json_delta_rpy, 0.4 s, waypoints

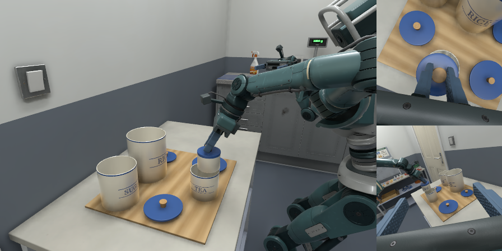R 401 -84 375, 11 99 -7, 99 -12 -6, 110. L 298 492 195, 38 26 -89, 57 -82 1, 22. Base. Camera -101 1012 505, 64 -69 -35, -73 -68 0

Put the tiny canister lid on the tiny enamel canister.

{"right": {"position": {"x": -0.2, "y": 0.1, "z": -0.1}}, "left": {"position": {"x": 12.0, "y": -3.7, "z": -5.2}, "rotation": {"roll": -0.2, "pitch": -0.1, "yaw": 1.7}, "grip": 0.00}}
